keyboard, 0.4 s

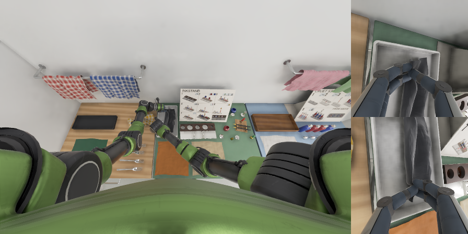R -98 909 358, 37 87 32, 92 -39 -1, 0, tips 0 8 139, 12 16 145, -12 17 145. L -89 905 539, 37 87 33, 92 -39 -1, 0, tips 0 6 141, 12 -3 144, -12 -2 144. Base. Head 0 63. Camera 959, 0 89 46, 100 0 0

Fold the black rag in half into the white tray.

R> a11 f8 L> a11 f9 w1
